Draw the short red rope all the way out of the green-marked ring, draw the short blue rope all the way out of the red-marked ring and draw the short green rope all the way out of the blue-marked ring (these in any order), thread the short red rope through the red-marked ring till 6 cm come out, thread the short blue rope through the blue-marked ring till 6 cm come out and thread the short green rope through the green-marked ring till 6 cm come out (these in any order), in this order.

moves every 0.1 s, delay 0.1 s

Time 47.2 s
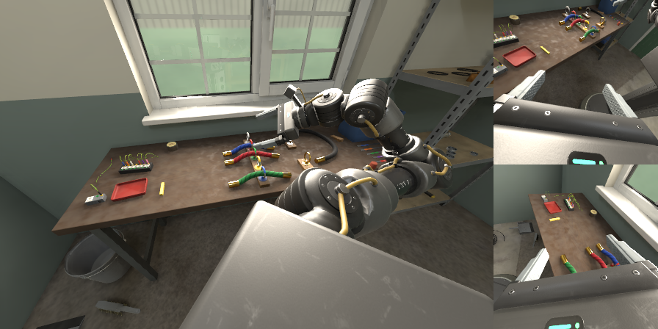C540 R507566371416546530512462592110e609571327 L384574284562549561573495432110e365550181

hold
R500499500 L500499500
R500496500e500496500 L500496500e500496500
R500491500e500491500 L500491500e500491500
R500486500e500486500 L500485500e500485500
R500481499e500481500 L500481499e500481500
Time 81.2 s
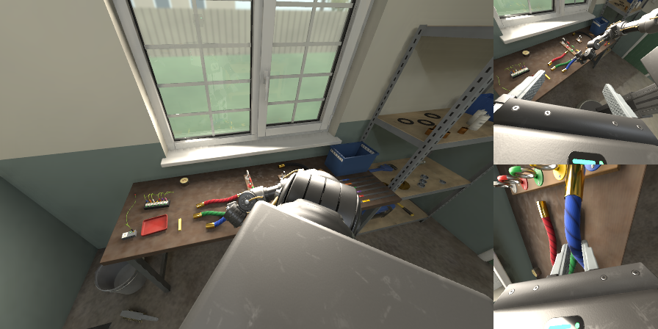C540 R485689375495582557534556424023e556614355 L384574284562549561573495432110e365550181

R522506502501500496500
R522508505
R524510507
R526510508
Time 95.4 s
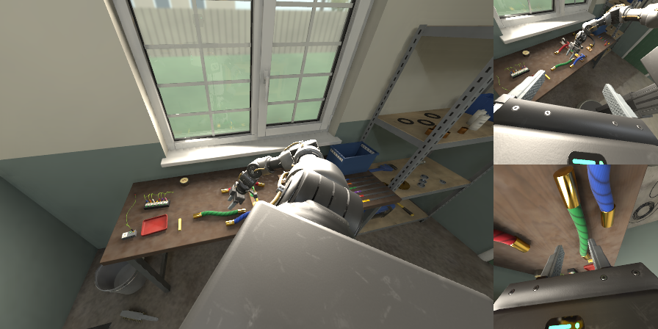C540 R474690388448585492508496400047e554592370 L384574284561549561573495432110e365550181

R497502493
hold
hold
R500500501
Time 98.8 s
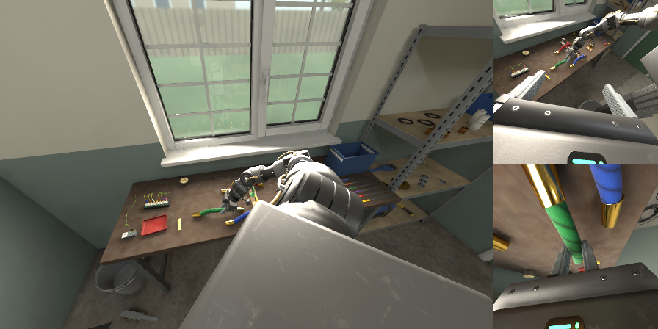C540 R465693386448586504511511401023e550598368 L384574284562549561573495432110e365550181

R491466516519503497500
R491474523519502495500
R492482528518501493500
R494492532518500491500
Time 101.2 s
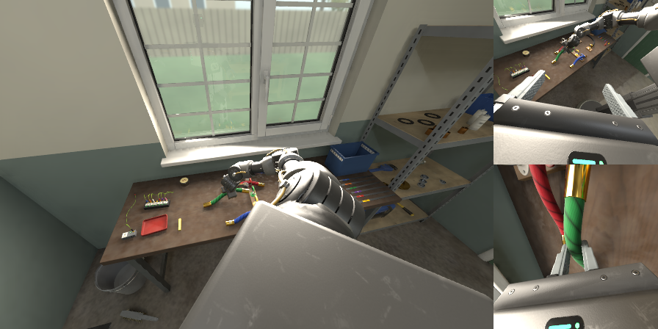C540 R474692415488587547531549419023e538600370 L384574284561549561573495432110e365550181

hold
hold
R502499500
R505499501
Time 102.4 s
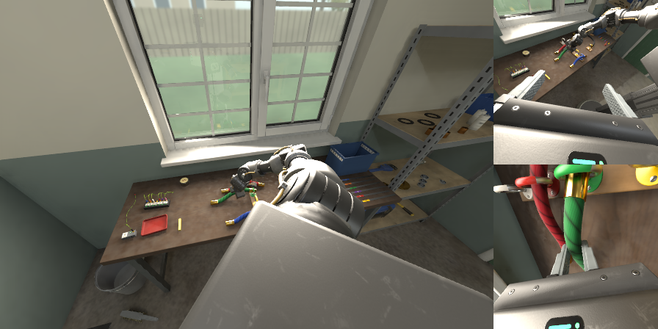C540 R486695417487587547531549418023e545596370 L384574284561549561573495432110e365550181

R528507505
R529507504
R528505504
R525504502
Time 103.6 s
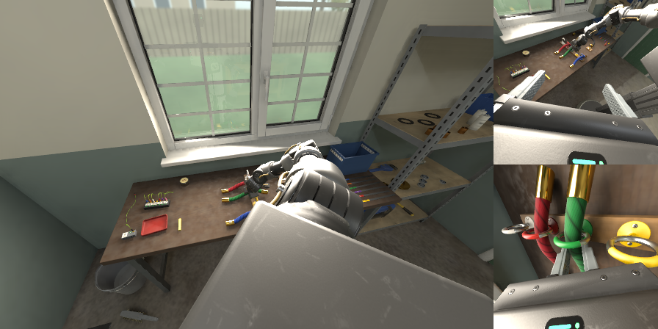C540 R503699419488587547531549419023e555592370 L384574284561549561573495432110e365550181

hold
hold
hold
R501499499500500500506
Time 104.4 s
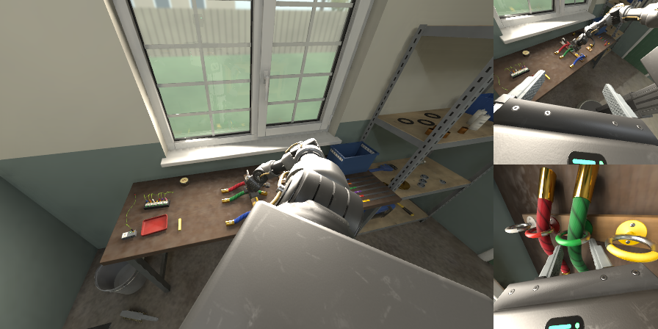C540 R504695417487587547531549418050e557589370 L384574284561549561573495432110e365550181

R503455489
R503449488
R503448490
R502453493
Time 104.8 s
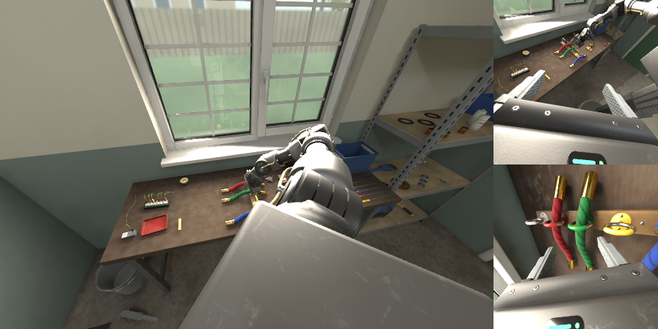C540 R505677413488587548531549419080e562574373 L384574284562549561573495432110e365550181

R501465496
R500477498
R500490499
R500496500
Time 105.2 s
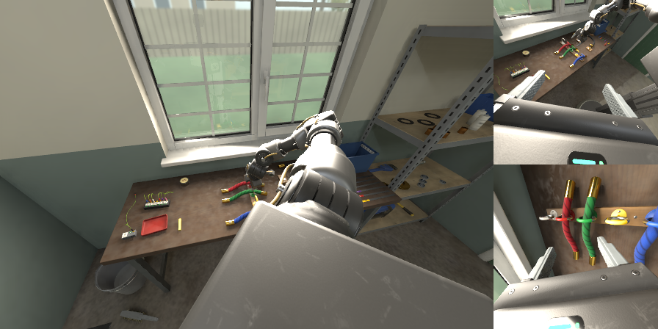C540 R505667412487587548531549419080e564567373 L384574284562549561573495432110e365550181

hold
hold
hold
hold
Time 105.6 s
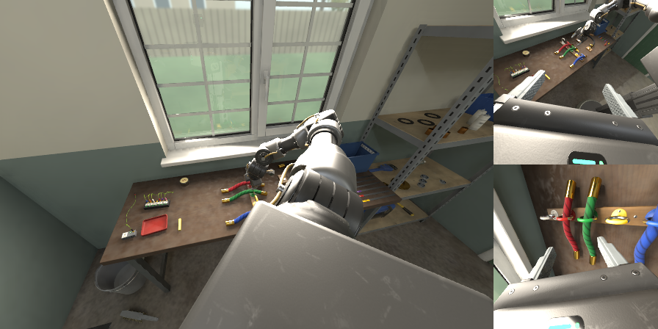C540 R505667412487587548531549419080e564566373 L384574284561549561573495432110e365550181

hold
hold
hold
hold
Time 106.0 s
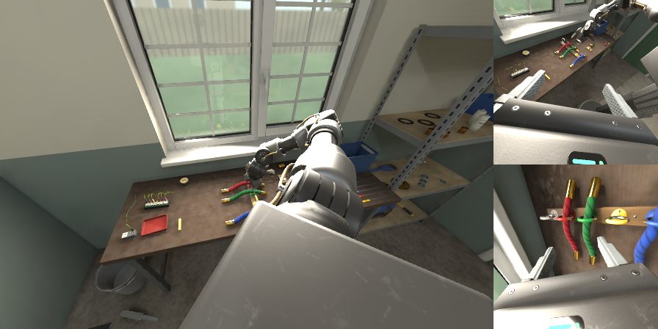C540 R505667412488587547531549419080e564566373 L384574284561549561573495432110e365550181

done
